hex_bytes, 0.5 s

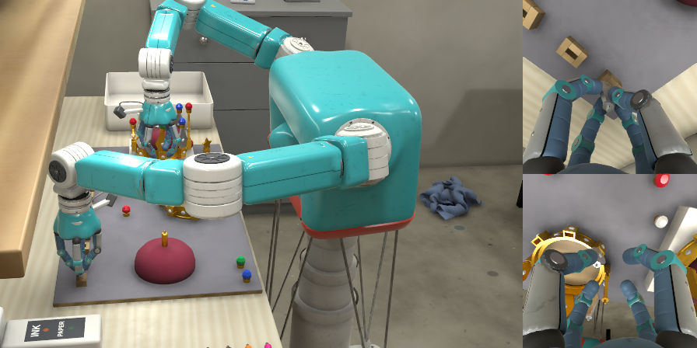R -209 692 1474, 2 100 0, 41 0 91, 39, tips 0 -26 123, 27 0 123, 0 26 123, -26 0 123. L -311 764 1093, 0 100 -1, 98 0 17, 2, tips 0 7 124, 20 0 123, 0 -8 125, -17 0 123. Base. Camera 819, 2 45 89, 100 -5 0

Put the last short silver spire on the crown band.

DA08169CE7FA817566B108008008008008008008008008008008008008DF8AF69F7FE80078FFF08007877BA76C8007B08008AD78989F8007B0800800800
